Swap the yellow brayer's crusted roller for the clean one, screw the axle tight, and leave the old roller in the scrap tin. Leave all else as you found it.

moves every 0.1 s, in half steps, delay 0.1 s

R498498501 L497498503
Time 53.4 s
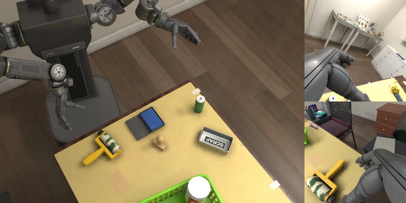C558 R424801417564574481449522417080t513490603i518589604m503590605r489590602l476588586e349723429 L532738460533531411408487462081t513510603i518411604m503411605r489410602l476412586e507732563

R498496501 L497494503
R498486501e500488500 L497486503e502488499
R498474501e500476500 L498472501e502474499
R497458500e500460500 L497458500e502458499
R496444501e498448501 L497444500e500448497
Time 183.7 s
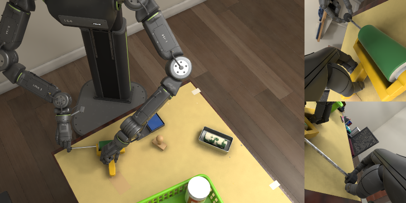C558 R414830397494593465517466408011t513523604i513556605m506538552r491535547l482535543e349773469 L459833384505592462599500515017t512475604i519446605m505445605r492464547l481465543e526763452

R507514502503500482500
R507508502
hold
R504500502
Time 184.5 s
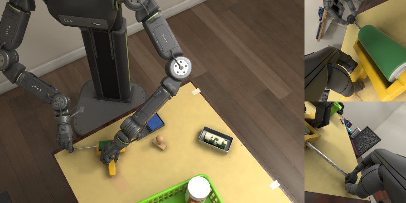C558 R416832397505594466513466407011t513523604i513556605m506538552r491535547l482535543e349774470 L459833384505592462599500515017t512475604i519446605m505445605r492464547l481465543e526763452

hold
R506500501
R513498503
R531498506497502500500
R549498509493502498500
R570500513489500499500
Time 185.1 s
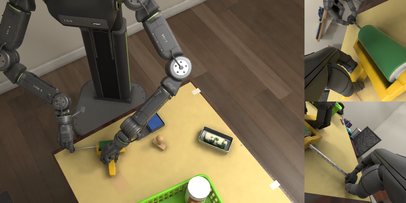C558 R417832397505594466513465407011t513523604i513556605m506538552r491535547l482535543e350774470 L459833384505592462599500515017t512475604i519446605m505445605r492464547l481465543e526763452

R581500514486500499500e560528498
R582500515483500498500e563526498
R575500513485500497500
R557500513486500496500
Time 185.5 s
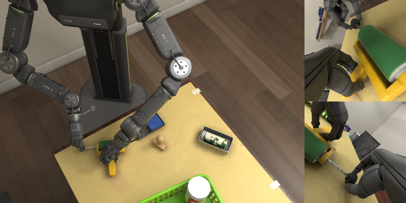C558 R427832398505592461513461409011t513523604i513556605m506538552r491535547l482535543e358778470 L459833384505592462599500515017t512475604i519446605m505445605r492464547l481465543e526763452

R538500508489500496500
R521500506
hold
hold
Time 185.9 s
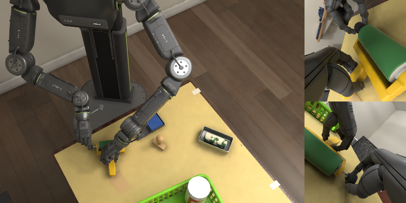C558 R436832400507589454512454412011t513523604i513556605m506538552r491535547l482535543e364781471 L459833384505592462599500515017t512475604i519446605m505445605r492464547l481465543e526763452

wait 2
R500500500
R503500500
R506500501
R508500501500498500500
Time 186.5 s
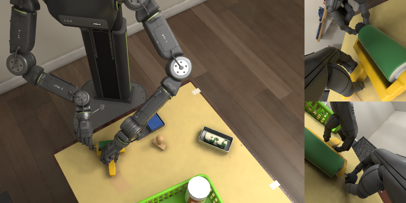C558 R436832400507588454512453412011t513523604i513556605m506538552r491535547l482535543e365781471 L459833384505592462599500515017t512475604i519446605m505445605r492464547l481465543e526763452

R508500501
R507500502
hold
hold
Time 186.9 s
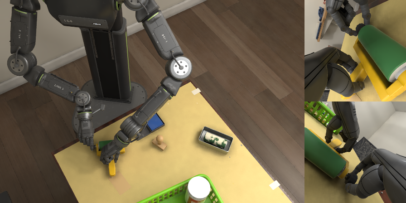C558 R438832400507588454512453413011t513523604i513556605m506538552r491535547l482535543e366781471 L459833384505592462599500515017t512475604i519446605m505445605r492464547l481465543e526763452

hold
hold
R500500500503500500500
R503498500510502502500 Lt505471487m499514495
R502498496528502506500
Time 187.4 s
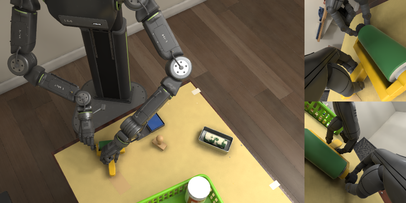C558 R438832400507588454512453412010t513524604i513556605m506538552r491535547l482535543e366781471 L459833384505592462599500515017t512475604i519446605m505445605r492464547l481465543e526763452

R504498492550502508500
R504498489570500510500e519452441
R503498487583500513500e531442428
R504498486590498512500 Le498498494
